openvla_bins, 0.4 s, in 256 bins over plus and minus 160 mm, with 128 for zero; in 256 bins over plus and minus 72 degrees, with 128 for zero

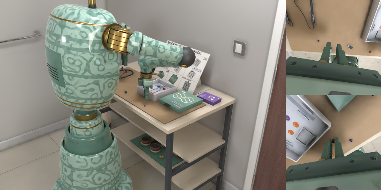R 21 10 1753, 1 89 45, 17 44 -88, 9. L -113 -195 1915, 1 89 46, 50 40 -77, 17. Base. Camera 844, -1 -89 -45

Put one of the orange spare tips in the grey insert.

139 89 157 128 104 115 20 128 128 128 128 128 128 39 128 128 128
